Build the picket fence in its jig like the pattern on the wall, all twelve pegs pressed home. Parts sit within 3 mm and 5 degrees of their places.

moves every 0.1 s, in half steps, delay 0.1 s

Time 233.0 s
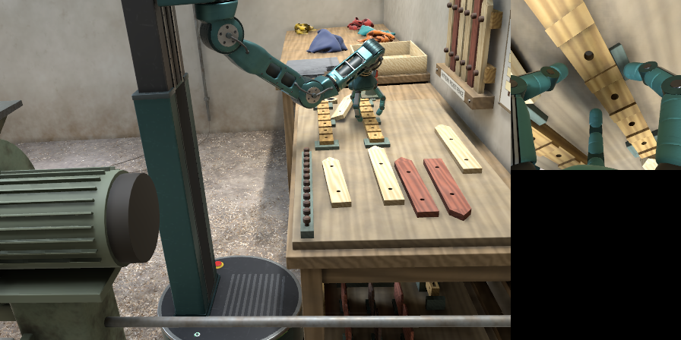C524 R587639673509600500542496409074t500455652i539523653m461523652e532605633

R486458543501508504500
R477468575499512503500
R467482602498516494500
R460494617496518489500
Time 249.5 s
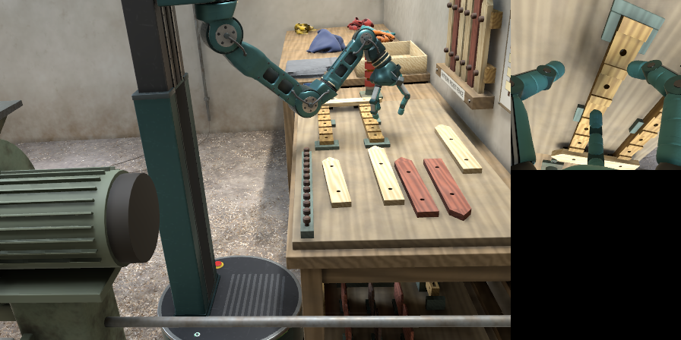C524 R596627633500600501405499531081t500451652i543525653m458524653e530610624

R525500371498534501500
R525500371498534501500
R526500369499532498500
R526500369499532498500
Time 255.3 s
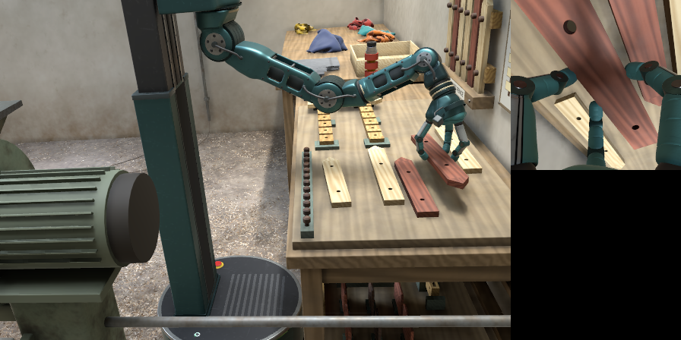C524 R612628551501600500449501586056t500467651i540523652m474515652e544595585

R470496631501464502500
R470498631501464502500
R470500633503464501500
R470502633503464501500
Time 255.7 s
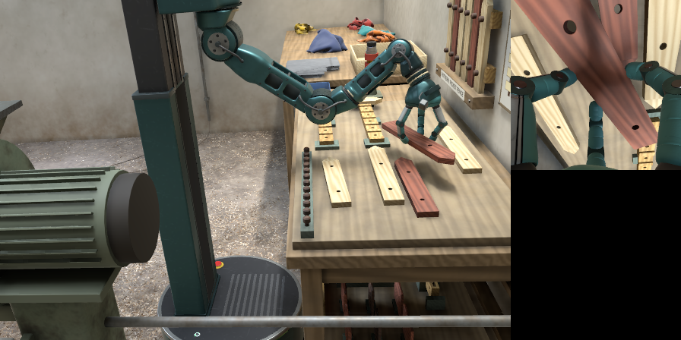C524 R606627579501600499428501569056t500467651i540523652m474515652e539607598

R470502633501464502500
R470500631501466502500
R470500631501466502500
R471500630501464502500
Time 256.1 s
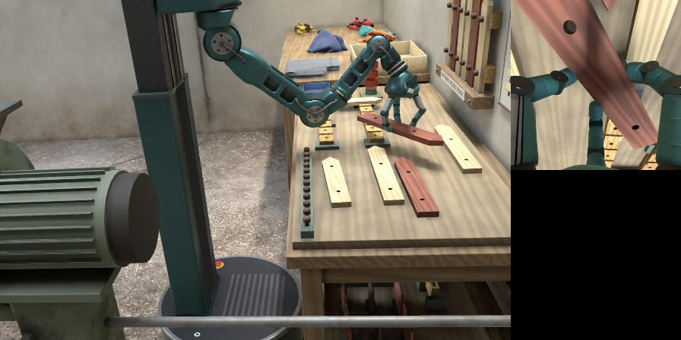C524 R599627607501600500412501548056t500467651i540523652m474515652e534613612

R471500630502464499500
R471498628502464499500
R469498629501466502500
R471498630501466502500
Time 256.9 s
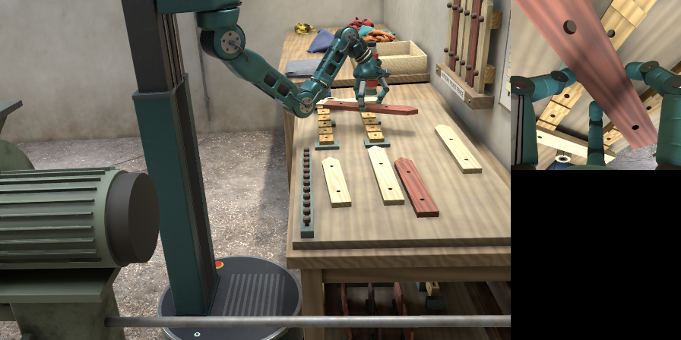C524 R586627664500600500400500497056t500467651i540523652m474515652e525613638

R471504628500466500500
R473510623502468499500
R474518614502470499500
R481528582502476499500
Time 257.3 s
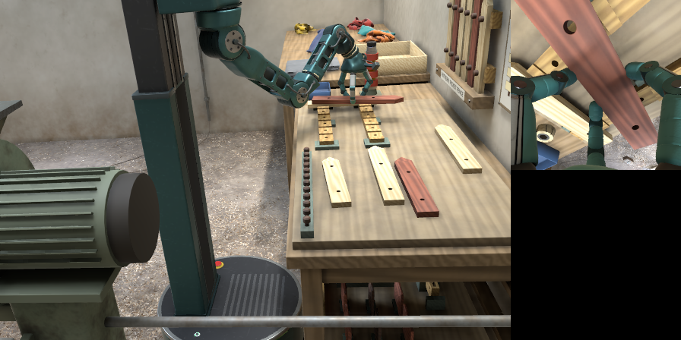C524 R579628691500600499404500472056t500467651i540523652m474515652e521609651

R490534547502486499500
R496524518
R500510504
hold
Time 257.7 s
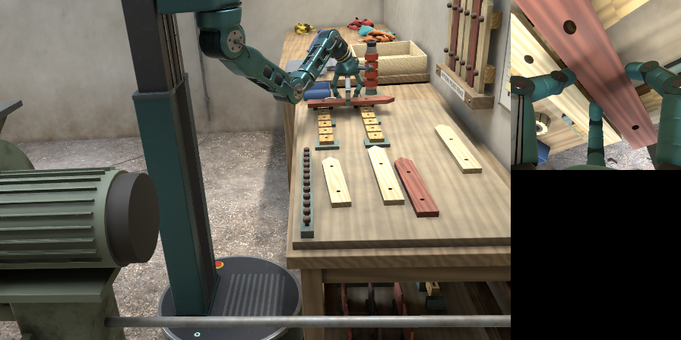C524 R576635704501600500408500460056t500467651i540523652m474515652e519608655

hold
R499504498512500498500
R499512496523498498500
R500516494518498497500
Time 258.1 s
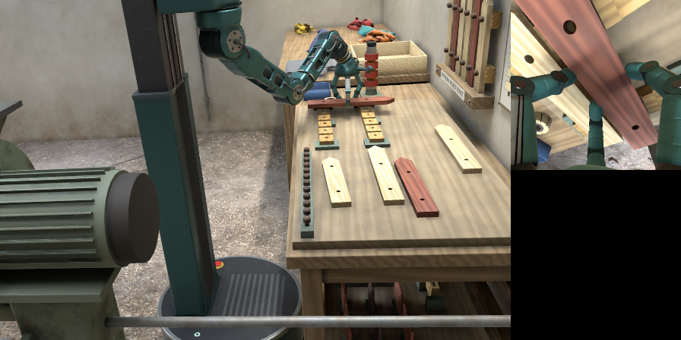C524 R576635704501600504408503460056t500467651i540523652m474515652e518609654

R500514496510500498500
R500510494
R499504492500500500500
R499502496490500502500
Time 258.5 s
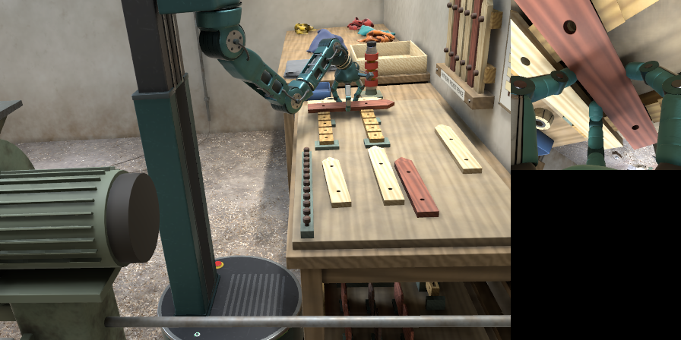C524 R576638703502599513408507460056t500467651i540523652m474515652e516614649

R499506503482500503500
R500508504479500501500
R500506504484500502500
R501502502492500501500
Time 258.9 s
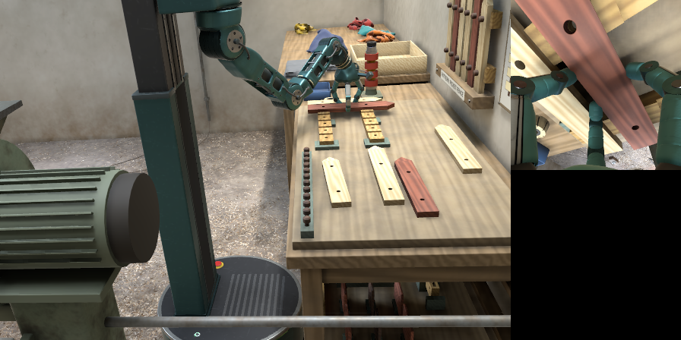C524 R576640703501600503408502460056t500467651i540523652m474515652e517611652

hold
hold
Rm507496497
Rt500499500i489494499m502499499
Rt500492501i496498500m493504501
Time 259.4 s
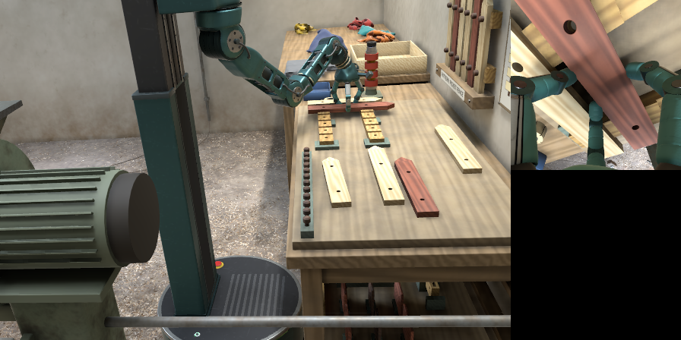C524 R576640703501600499408501460056t500467651i540523652m474515651e517610654

Rt500487501i501500500m486508501
Rt500487501m486508501
Rm488507500
Rt500497500m491505500
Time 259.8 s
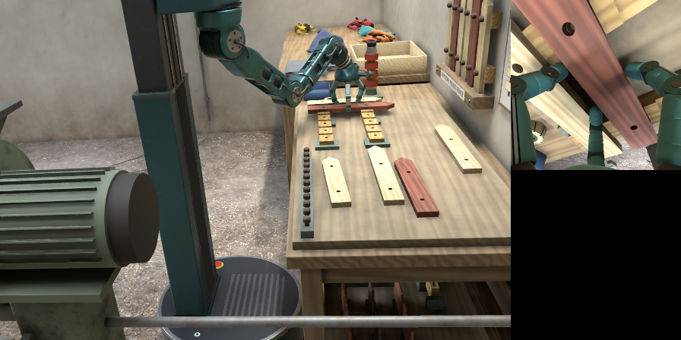C524 R576640703501600499408501460073t500454652i540523653m463521652e517610654

Rm492505500
hold
R501502502m493504500
R500502500
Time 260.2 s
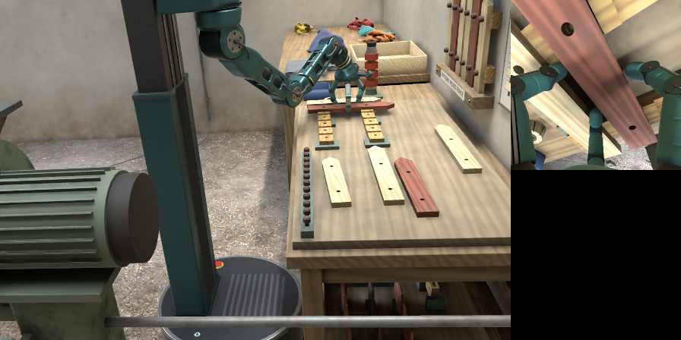C524 R576640703501600499409500459076t500454652i541523653m460523652e518610653

Rt500498501
Rt500497501
R500502500
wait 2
R500502500
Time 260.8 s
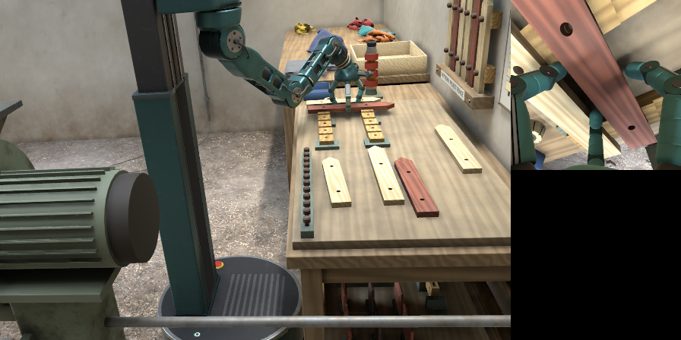C524 R576640703501600500409501459078t500453653i541523653m458524652e517610653

R501502497
R501500497m497502501
R501490497m498501501
R502478499m499500501
R500464500m503499500
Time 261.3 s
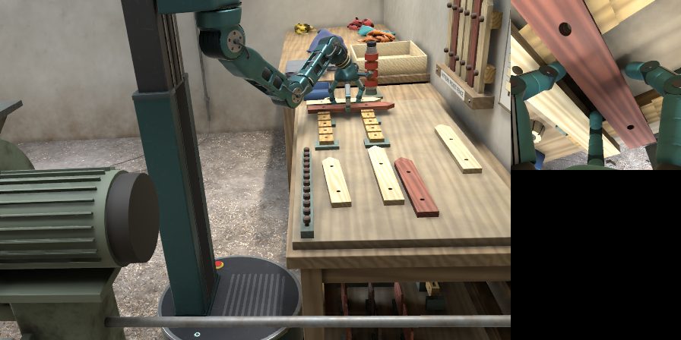C524 R576639702501600500409501459081t500452653i541523653m455526653e517610653

R503458497498502501500t500499499i502501500m502499499
R519456476500512500500
R537462450500522500500
R557472423500534500500
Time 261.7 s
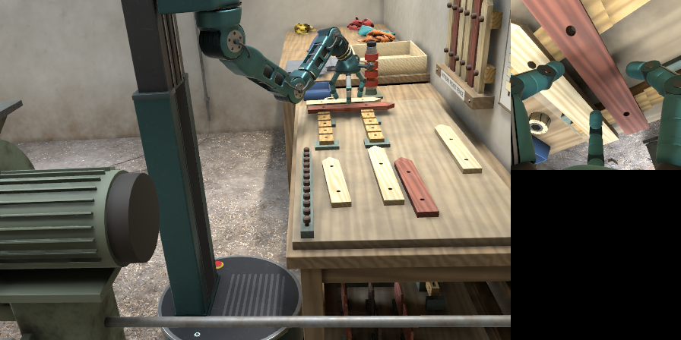C524 R578631700501600499407500463081t500451652i542524652m457525652e520607654

R569486404501542502500
R573494398501544502500
R573496398500546500500
R574498400500546500500
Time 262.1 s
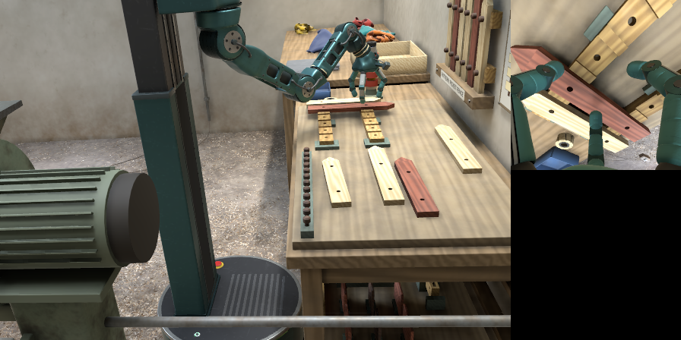C524 R592627681500600500400500491082t500450652i542524652m457525652e529604647

R573500398500546500500
R573500398499544498500
R573500398499544498500
R574500400500544496500
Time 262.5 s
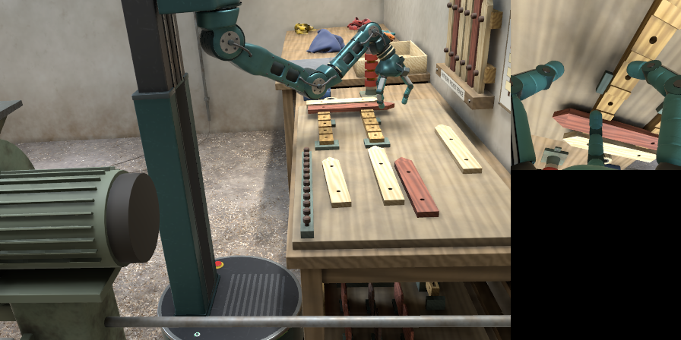C524 R608627660499600500403499525082t500450652i542524652m457525652e538599639

R571500403500544489500
R567500405502542476500
R564500408504542464500
R560502409507540461500
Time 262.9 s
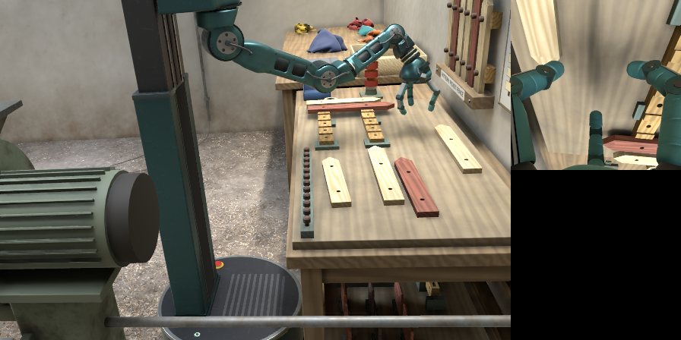C524 R624627639508600501417506555082t500450652i542524652m457525652e545593630

R560502409509538460500
R559506412512538464500
R554512422513534465500
R540518442511524472500
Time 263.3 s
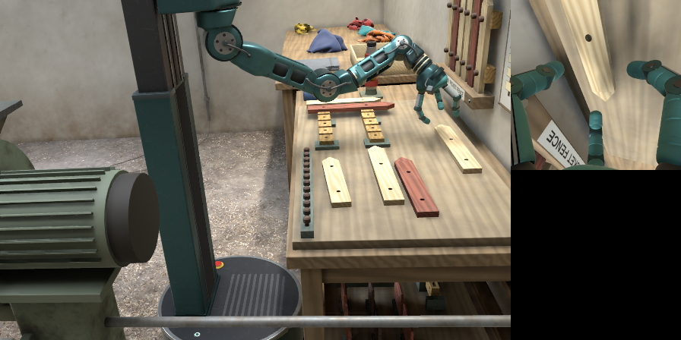C524 R638627619536593501441521578082t500450652i542524652m457525652e545597621

R523522464508514480500
R511514483502506489500
R503506497
hold
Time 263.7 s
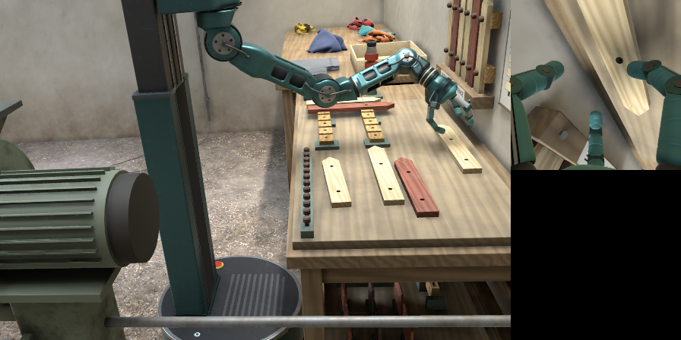C524 R644631610550587502454525586082t500450652i542524652m457525652e544600616

hold
R524510502500502500500
R545518500
R535522502
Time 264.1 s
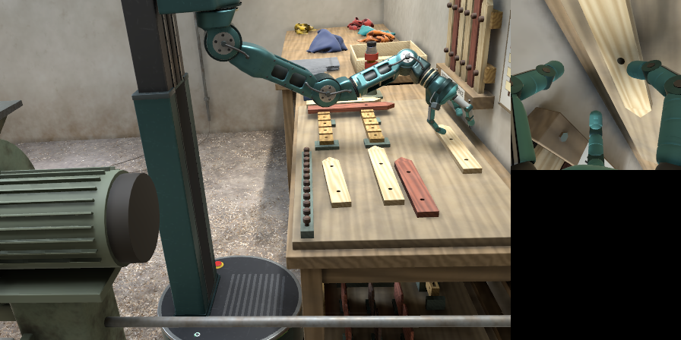C524 R646632610550587501455525586082t500450652i542524652m457525652e545598617

R511522500
R500518500499500498500
R498512501
hold
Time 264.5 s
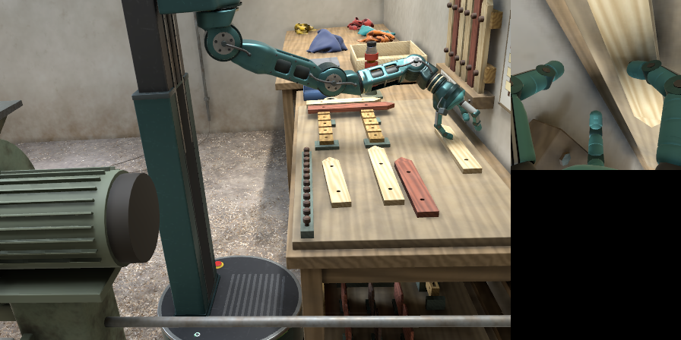C524 R651636610550587501455525586082t500450652i542524652m457525652e548592617

R498506501
R493506505501498502500
R481506513500494504500i502501500
R462506525499488509500i504502500
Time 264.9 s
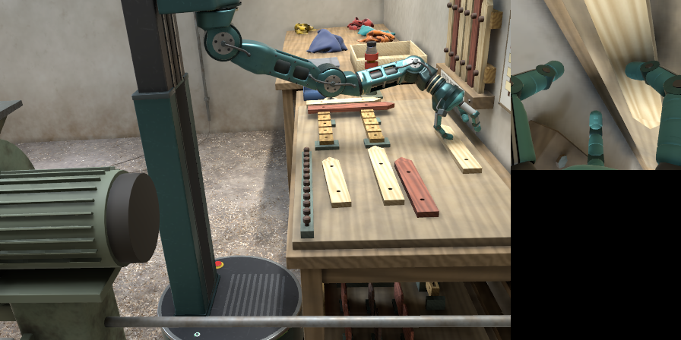C524 R650637611550587501455525586080t500450652i540523652m457525652e548593617

R447506535500484513500
R441506541499482513500i506503501
R439508544499480513500
R439508542499480513500i506503501
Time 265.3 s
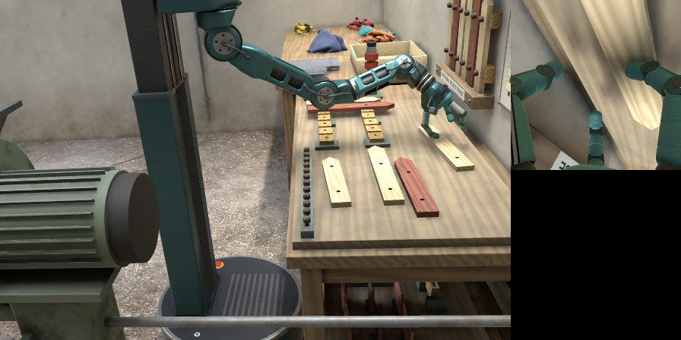C524 R640638617543590505444522580081t500450652i541523652m457525652e542603618

R441508541499482513500
R449508536498486511500
R462508525499490509500i506503500
R480508514500494506500
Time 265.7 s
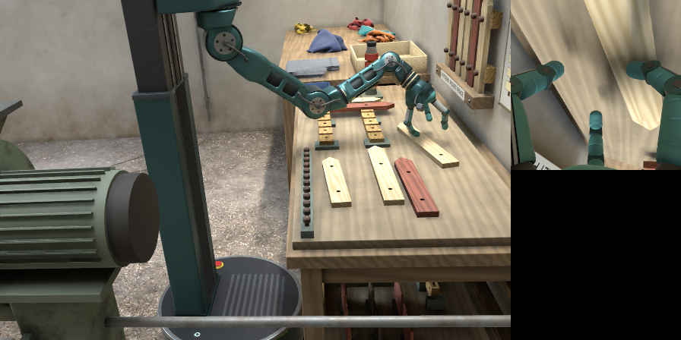C524 R628638625534594508433518572082t500450652i542524652m457525652e536610620

R491506505
hold
Ri506504501
R498502501
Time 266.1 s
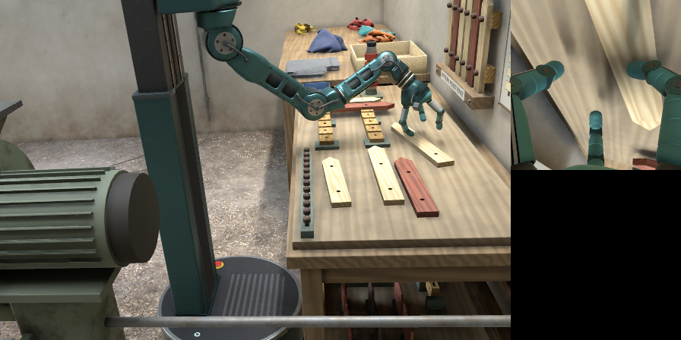C524 R625639627532594509431516570082t500450652i542524652m457525652e535611621

R498490501
R500480500
R500482500i501501500
R500492500i497498499
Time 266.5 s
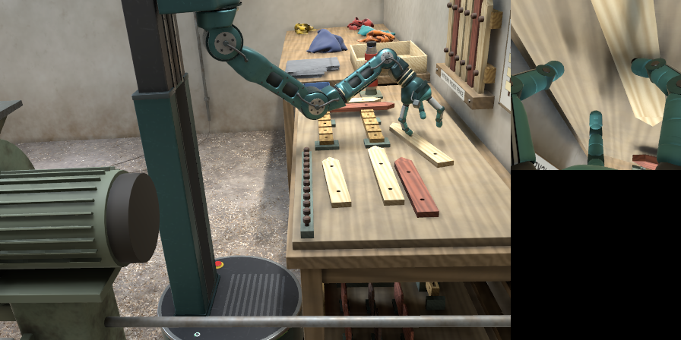C524 R625636627532594509431516570086t500450652i547527653m457525652e535610621

Ri496498499
hold
Ri498499500
R500492500e500494500
R500480500e500482500
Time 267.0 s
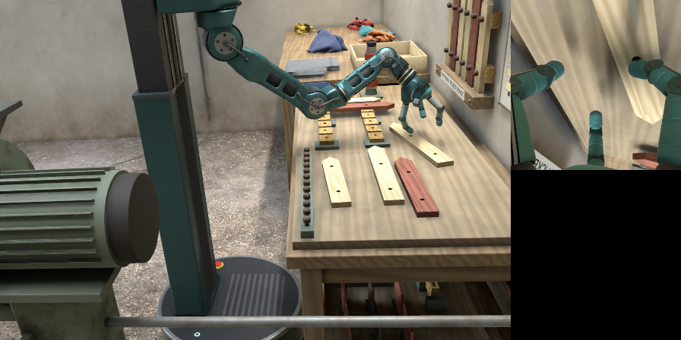C524 R625636627532594509431516570083t500450652i544525652m457525652e535610621

R500466500e500468500
R500456500e500458500
R500446500e503454501
R500450500e503456501
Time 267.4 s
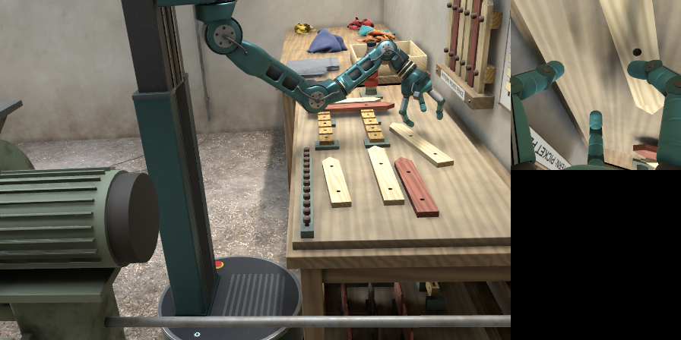C524 R625629627532594509431516570083t500450652i543525652m457525652e536604621

R500458500e500460500
R500462500e500460500
R500460500e500460500
R500462500e498462501
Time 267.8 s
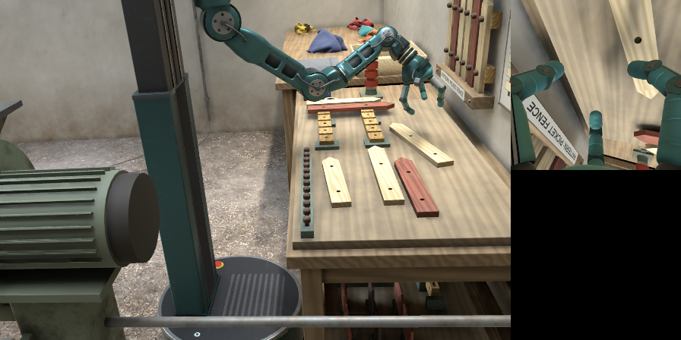C524 R625619627532594509431516570083t500450652i543525652m457525652e536595621

R500464500e498462501
R499462498e500460500
R500458500e500460500
R500460500e500460500
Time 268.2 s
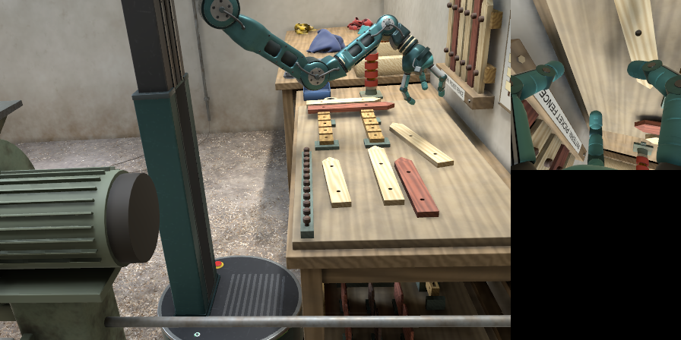C524 R625611627532594509431516570083t500450652i543525652m457525652e536586621

R500460500e498460501
R500466500e497460499
R500476500e496466500
R500490500
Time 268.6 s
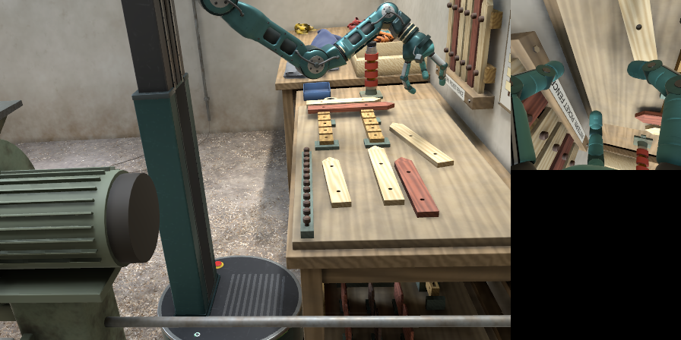C524 R625602627532594509431516570083t500450652i543525652m457525652e536577621

hold
hold
R500498500
hold
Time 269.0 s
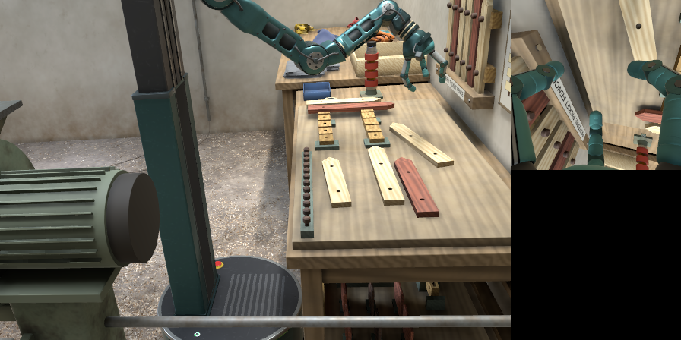C524 R625601627532594509431516570083t500450652i543525652m457525652e535575621

R497498497
R486506480500510506500
R473518457503522514500
R460530432503534520500
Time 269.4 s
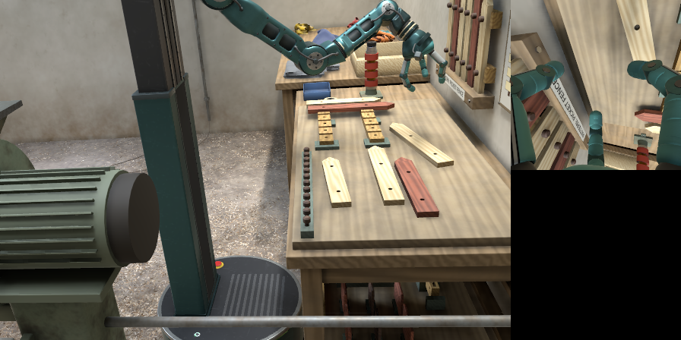C524 R624601625530595508433515572083t500450652i543525652m457525652e535575621

R447536415503544525500
R441540405502548529500
R439540403500550528500
R438540401495552521500
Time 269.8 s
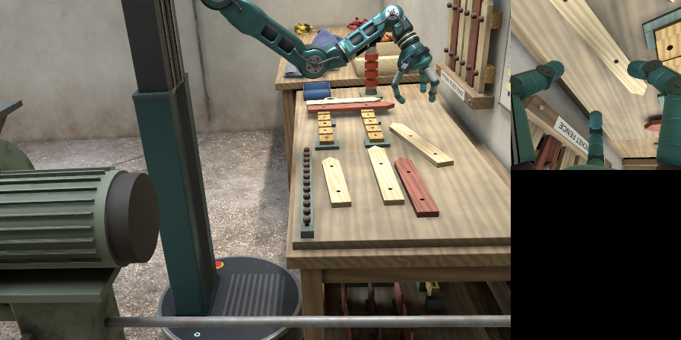C524 R613609608515599504456503590083t500450652i543525652m457525652e535576614

R435542400490554512500
R433546401487554500500
R433550401487552488500
R437552406487548483500
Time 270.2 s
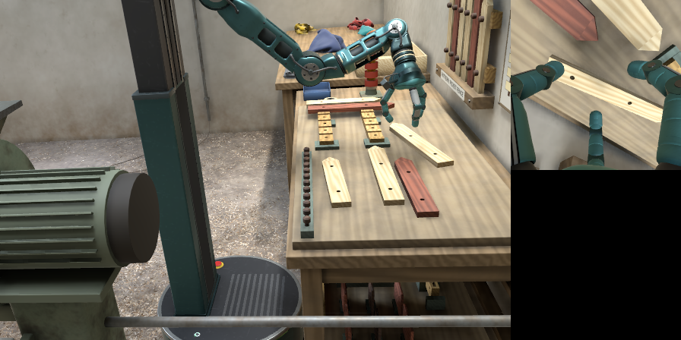C524 R599618586506600495494506600083t500450652i543525652m457525652e531581607

R443554416490544485500
R459552441491532486500
R477548466494518489500
R491530488
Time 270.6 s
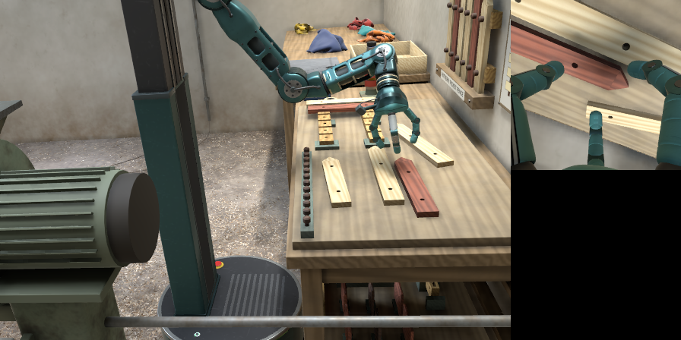C524 R588630568515598484526511596083t500450652i543525652m457525652e520590602

hold
R500500500498500501500
hold
hold
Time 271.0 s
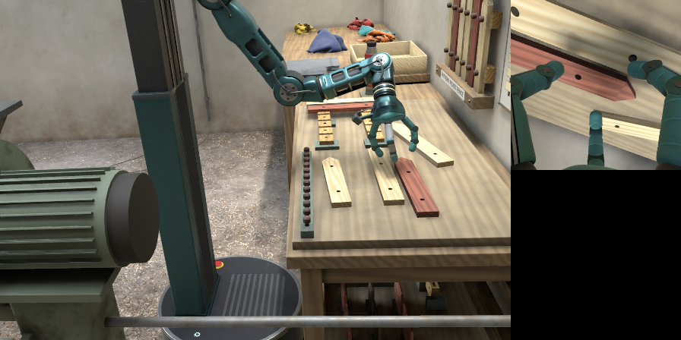C524 R586634567517597482529512595083t500450652i543525652m457525652e518592601

R503514501
R503530501502500499500
R501532502
R500524500
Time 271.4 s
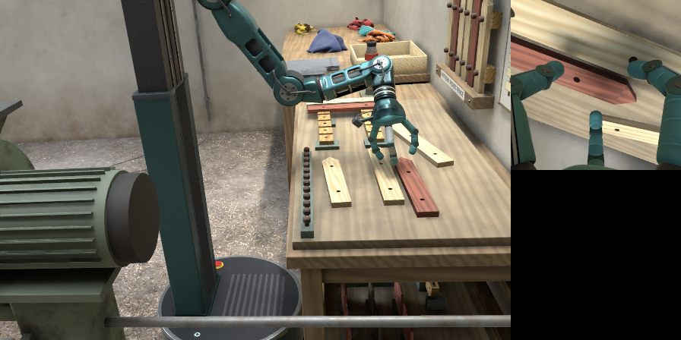C524 R587637567517597482530512595083t500450652i543525652m457525652e517592601

R501512502
R500506500
R495504493
R491504482500498500500
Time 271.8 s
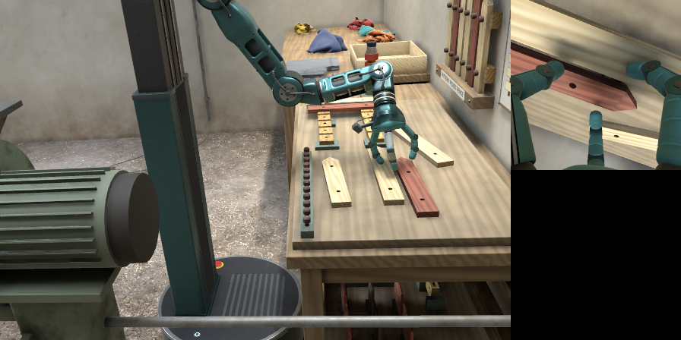C524 R587640567517597483530512595081t500450652i541524652m457525652e517592601

R483504466498496501500i502501501
R474504452498494501500
R469504445500492500500
R471504445500492500500
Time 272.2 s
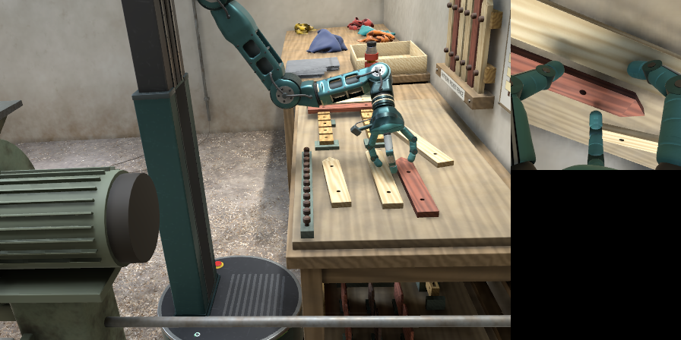C524 R584640561517597483527512596083t500450652i543525652m457525652e515593599

R477504455497492499500
R482504468
R489504481
R495504491498498501500
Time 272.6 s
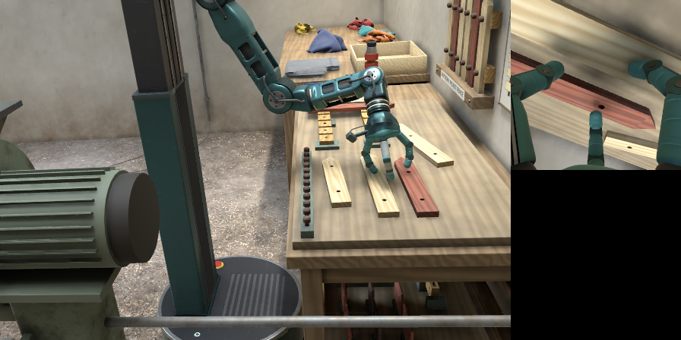C524 R580640552518597485523511597083t500450652i543525653m457525652e510595596

hold
hold
hold
hold
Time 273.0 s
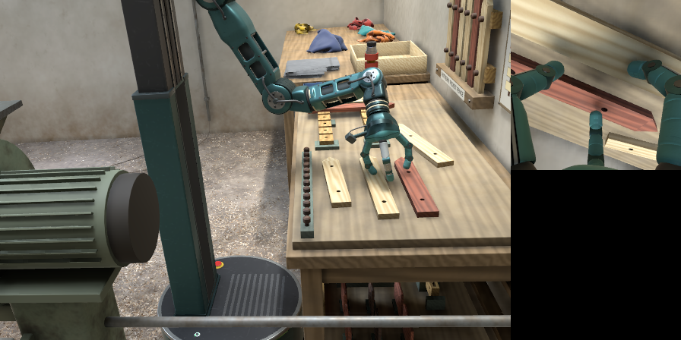C524 R579640551518597484522511597083t500450652i543525653m457525652e510595596

R500490500
R500478500
R500480500
hold
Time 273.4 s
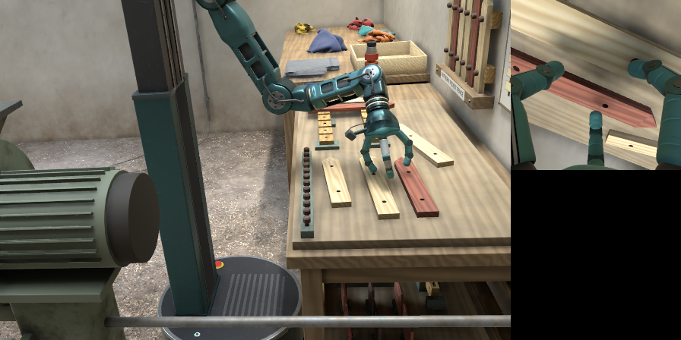C524 R579637551518597484522512597083t500450652i543525653m457525652e510595596

Ri499500499
hold
hold
R500492500e500490500
R500478500e500478500
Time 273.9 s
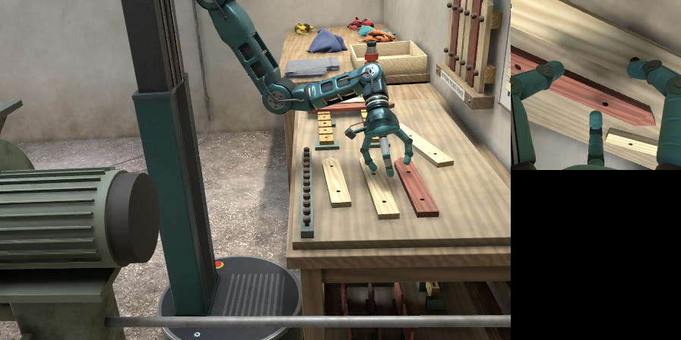C524 R579637551518597484522512597082t500450652i542524652m457525652e510595596

R500472500e500470500
R500478500e500478500
Re500490500
hold
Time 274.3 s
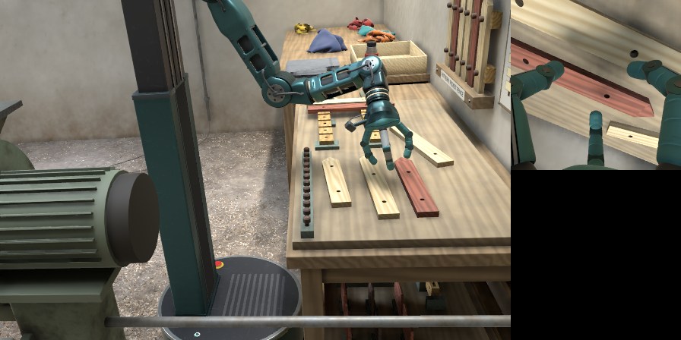C524 R579632551518597484522512597082t500450652i542524652m457525652e510590596

hold
hold
hold
R492484495505506502500
R482470487511514507500
